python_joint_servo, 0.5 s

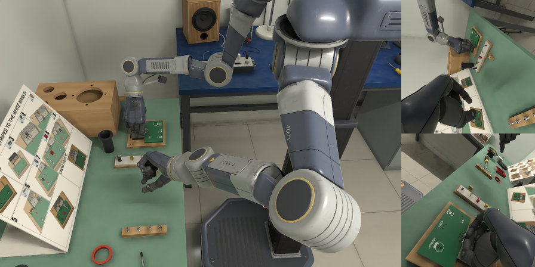R joints -5 24 18 59 26 -91 -103, 463 -150 19, -2 -4 -100, 0 100 -4, 1, tips 18 34 107, 19 55 108, 6 45 63, -10 42 56, -22 42 51. L joints 76 76 -138 114 -27 -16 32, 417 194 151, 67 13 -73, -18 98 1, 4, tips 15 -33 125, 16 -60 125, 6 -44 74, -10 -40 66, -21 -39 59. Torso joints 710. Base. Camera 309 741 855, -5 -72 -69, -100 6 1
right.servo_j([-0.081, 0.427, 0.319, 1.035, 0.455, -1.591, -1.794])
right.gripper.move(0.001)
right.move_thumb(0.018, 0.034, 0.107)
right.move_index(0.019, 0.055, 0.108)
right.move_middle(0.006, 0.045, 0.063)
right.move_ring(-0.010, 0.042, 0.056)
right.move_little(-0.022, 0.042, 0.051)
left.servo_j([1.331, 1.329, -2.410, 1.988, -0.470, -0.275, 0.551])
left.gripper.move(0.004)
left.move_thumb(0.015, -0.033, 0.125)
left.move_index(0.016, -0.060, 0.125)
left.move_middle(0.006, -0.044, 0.074)
left.move_ring(-0.010, -0.040, 0.066)
left.move_little(-0.021, -0.039, 0.059)
torso.move(0.710)
base.move(0.000, 0.000, 0.000)

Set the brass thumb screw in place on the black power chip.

right.gripper.move(0.010)
right.move_thumb(0.018, 0.029, 0.107)
right.move_index(0.018, 0.065, 0.108)
right.move_middle(0.006, 0.045, 0.068)
right.move_ring(-0.010, 0.041, 0.060)
right.move_little(-0.021, 0.040, 0.054)
left.move_thumb(0.015, -0.032, 0.124)
left.move_index(0.015, -0.061, 0.126)
left.move_middle(0.006, -0.044, 0.073)
